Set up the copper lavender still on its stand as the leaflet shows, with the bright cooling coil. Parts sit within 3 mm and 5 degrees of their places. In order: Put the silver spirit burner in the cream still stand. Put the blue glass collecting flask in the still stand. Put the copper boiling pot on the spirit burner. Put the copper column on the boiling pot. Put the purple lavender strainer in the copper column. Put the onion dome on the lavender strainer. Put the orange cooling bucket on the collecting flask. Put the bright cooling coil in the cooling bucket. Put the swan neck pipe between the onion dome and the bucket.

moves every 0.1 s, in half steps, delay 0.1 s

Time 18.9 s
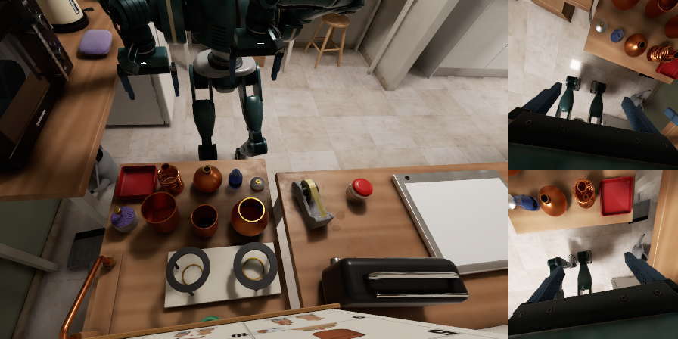C556 R439616388501600500403501475110e382553437 L507603398500600500403500476110e569559441

hold
R500496500 L500496500
R500484500e500482500 L500484500e500484500
R500466500e500466500 L500466500e500466500
R500452500e500454500 L500452500e500454500
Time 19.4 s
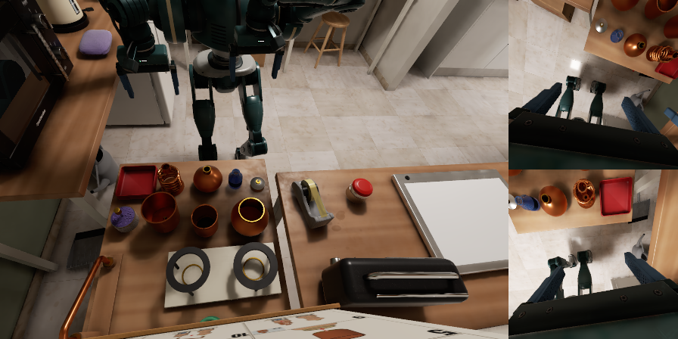C556 R439614388501600500403501475110e382552437 L507601398500600500403500476110e569558441

R500444500e500452502 L500444500e498452502
R500446500e500454502 L500448500e498452502
R500456500e500456500 L500458500e500456500
R500460500e500456500 L500460500e500458500
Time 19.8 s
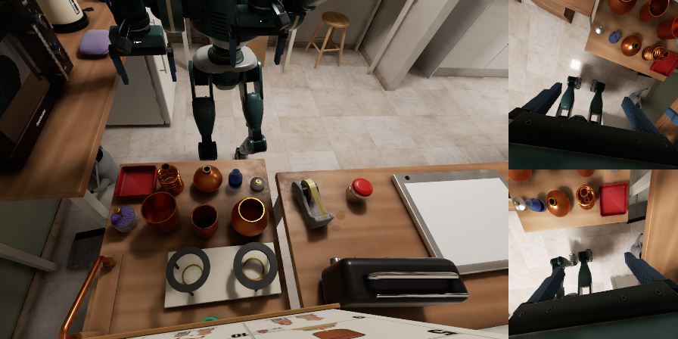C556 R439603388501600499403501475110e382542437 L507590398500600500403500476110e568548441

R500460500e500458500 L500458500e500458500
R500460500e500460500 L500460500e500460500
R500468500e500462498 L500468500e502462498
R500484500e500474496 L500484500e504476498
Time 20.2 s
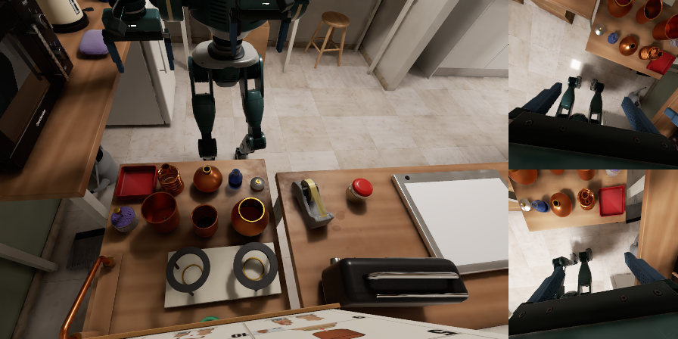C556 R439594388501600500403501475110e382534437 L507581398500600500403500476110e568539441

hold
hold
hold
hold
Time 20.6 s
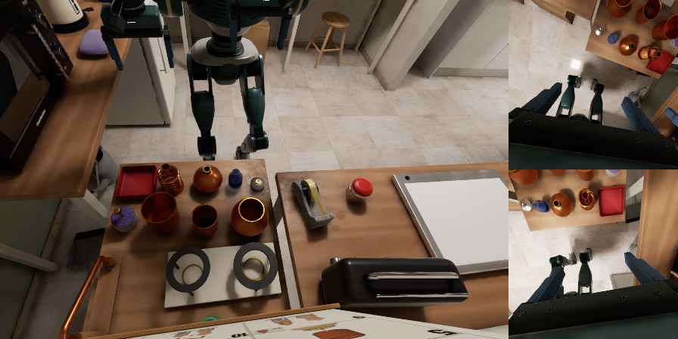C556 R439594388501600500403501475110e382530436 L507580398500600500403500476110e569536441

hold
B504502501
B513507504
B525514508
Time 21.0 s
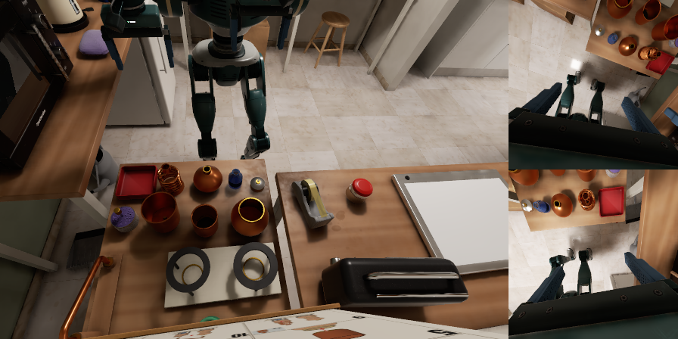C556 R440593387501600499403501475110e383530436 L508580398500600500403500475110e569536440

B535520512
B544525515
B550529517
B555531518
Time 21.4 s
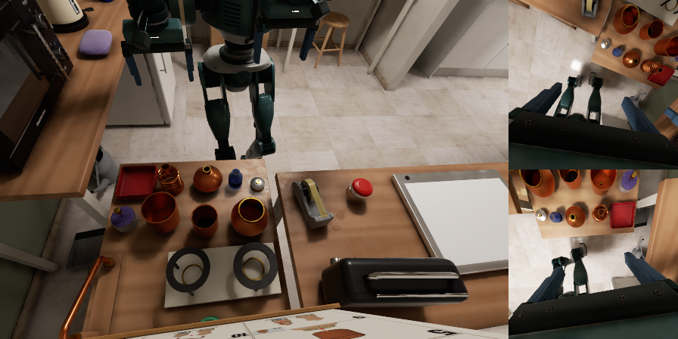C556 R456593373501600499404501471110e395530422 L524580386500600500404500472110e581536432

B557532519
B557533519
B555532518
B550529517
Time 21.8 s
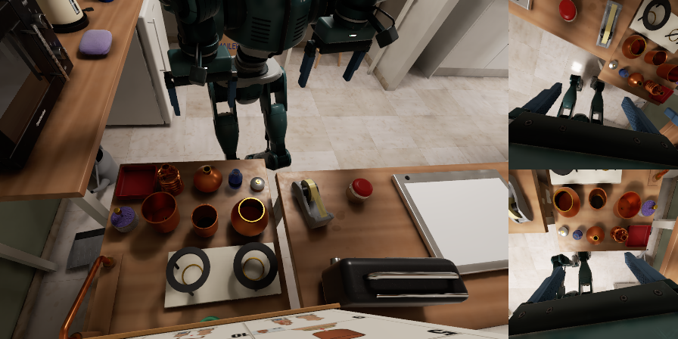C556 R483593352501600500406501466110e419530398 L550580368500600500406500467110e604536418

B544524515
B535519512
B525514508
B514508505
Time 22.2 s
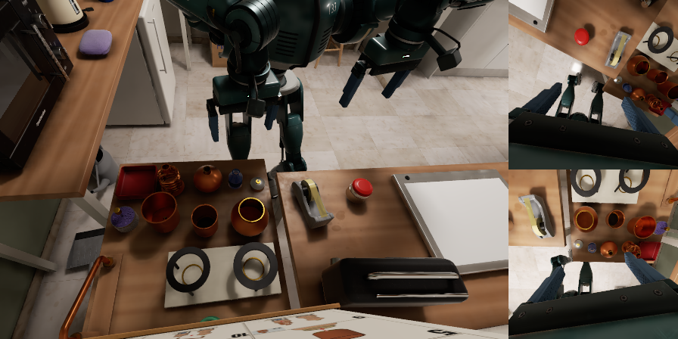C556 R503593337500600500407500462110e439530379 L569580356499600500407500463110e623536408

hold
hold
hold
hold
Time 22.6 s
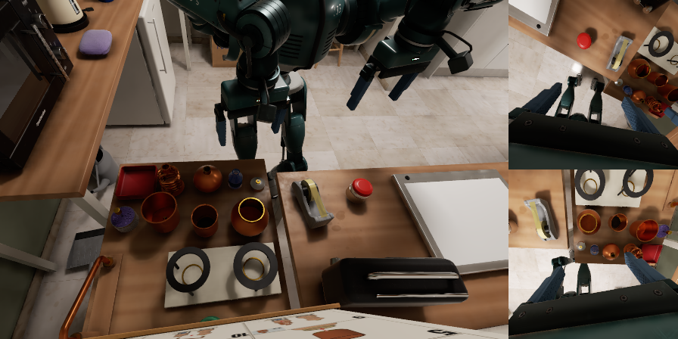C556 R505593336501600500408501462110e443530376 L571580355500600500407500462110e627536406

hold
hold
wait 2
R498500500
R490500497500504500500
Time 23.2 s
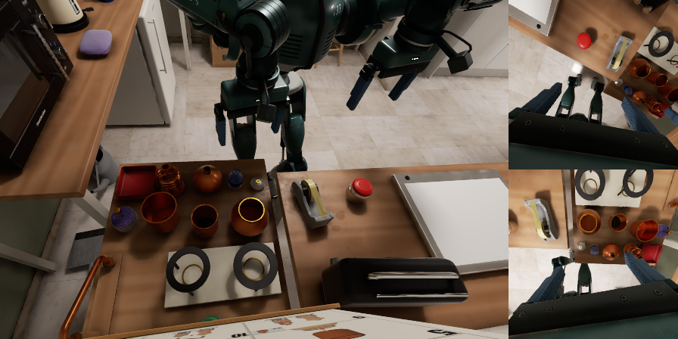C556 R506593336501600500408501462110e443530376 L571580355500600500407500462110e626536406

R478502495498510500500
R466504494498516500500
R454508494498520500500e471512521
R444510493498524500500e465516526
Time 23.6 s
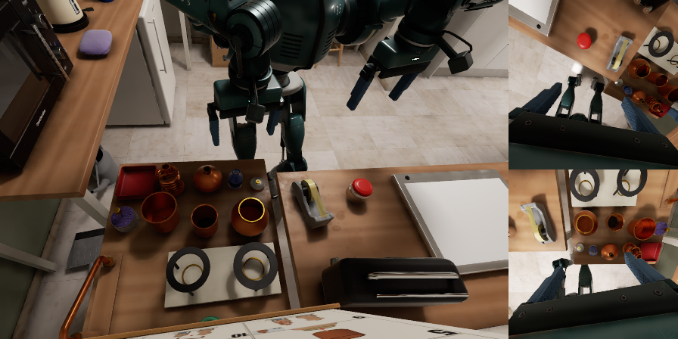C556 R501594335501600499405500468110e439532378 L572580355500600500407500462110e626536406

R438514495498528500500e461522528
R434522499500530498500e454532530
R434530503502532498500e452540530
R438536507502532496500e452548530
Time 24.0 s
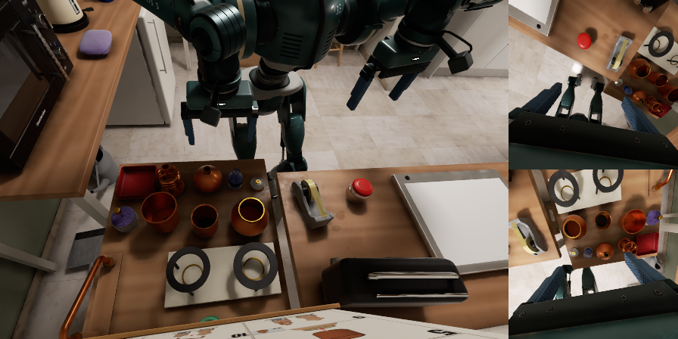C556 R489597334502600498401501487110e431537384 L572580355500600500407500462110e626536406

R445544511504532496500e455556526
R455554516506532494500e457566522
R467562520508530494500e461574516
R483566523508524494500e470576508
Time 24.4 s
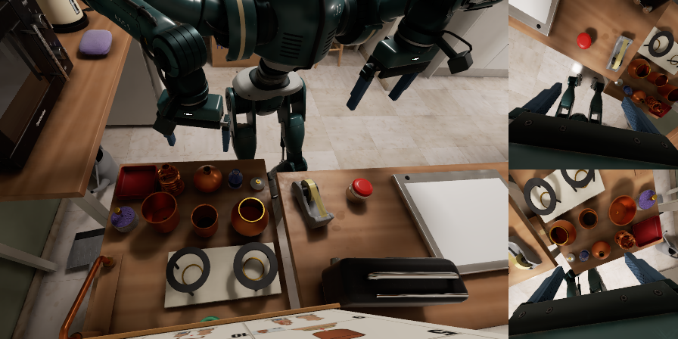C556 R477606336505600500401505511110e421549389 L571580355500600500407500462110e626536406

R501568522510520495500e478580497
R519570523510516495500e487586487
R535568524510512495500e495582480
R549562525508506496500e505578472
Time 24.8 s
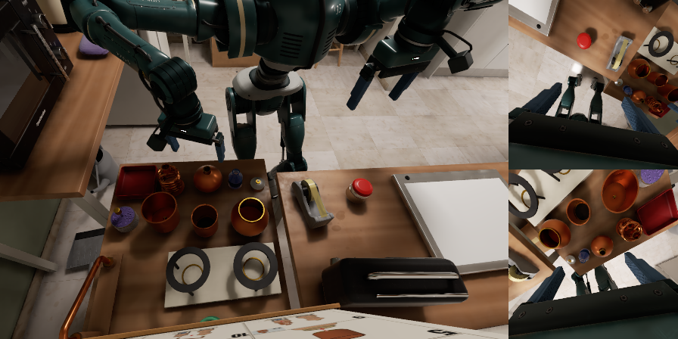C556 R477621341511599506404509526110e416566389 L571580355500600500407500462110e626536406

R557554523506502498500e516574463 Le500500500
R563546521504498500500e520566457
R569536520502496500500e531552451
R569532522500494504500e537544448
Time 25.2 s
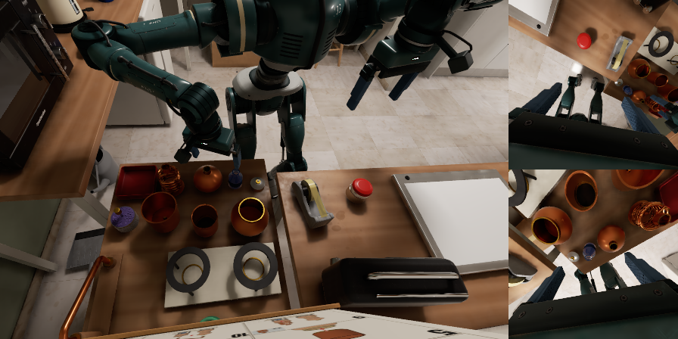C556 R489632346513599510405509529110e419581382 L571580355500600500407500462110e626536406

R565526519498490506500e539532448
R559518517494490506500e543522450
R551514515494490506500e538512456
R545510512492490506500e536506460
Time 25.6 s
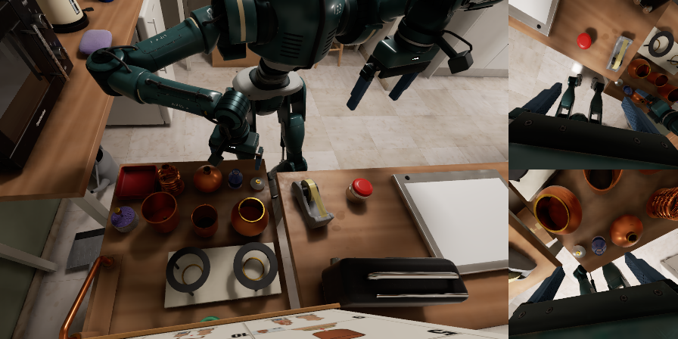C556 R502638350508599509403506523110e427589371 L571580355500600500407500462110e626536406

R540506510492490506500e538500462
R532504510492492506500e530498469
R524502507492494506500e525496475
R518500505494494506500e521496479
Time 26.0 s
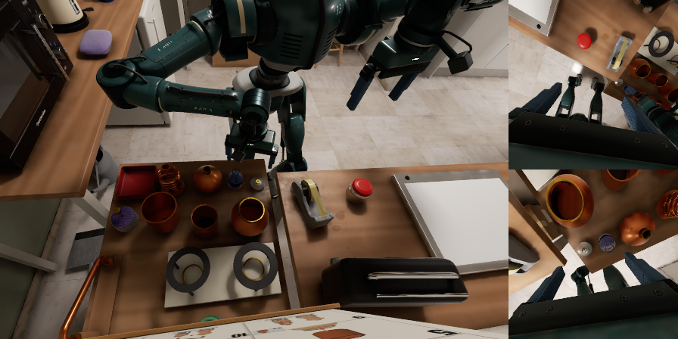C556 R511640352503600504401502516110e435589363 L572580355500600500407500462110e626536406

R514500503496496504500e515498485
R508500502498498502500e506498492
hold
R500500500
